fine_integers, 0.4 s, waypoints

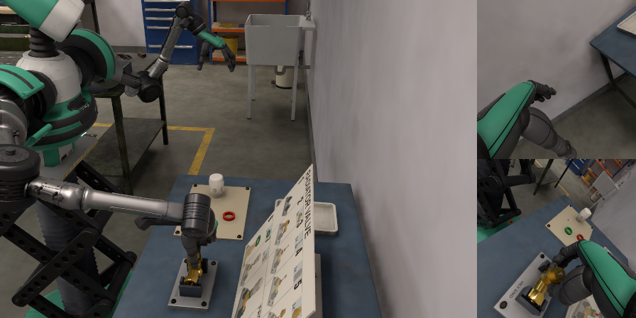R 483 -323 78, -1 0 -100, -18 98 0, 24, tips 12 26 124, 24 64 125, 7 65 125, -10 43 56, -22 42 51. L 420 423 299, 0 0 -100, -100 0 0, 96, tips 15 12 123, 21 -106 124, 4 -106 125, -13 -107 122, -28 -104 102. Base. Camera 666 -1027 726, -10 87 -48, 99 11 0
48277,-32310,7791,2877,-31154,33,2351,1192,2617,12382,2380,6388,12533,653,6547,12525,-1043,4303,5565,-2212,4198,5075,41971,42300,29894,22206,-22211,1,9600,1506,1198,12309,2111,-10565,12424,396,-10618,12530,-1256,-10691,12154,-2810,-10442,10219,0,0,0

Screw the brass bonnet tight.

48189,-32271,7694,-5285,-30878,10,808,1957,5123,11574,2151,5200,12119,598,5497,12108,-1018,4270,5572,-2172,4195,5069,41990,42354,29877,22208,-22216,0,9600,1506,1198,12309,2111,-10565,12424,396,-10618,12530,-1256,-10691,12154,-2810,-10442,10219,-11,-19,0
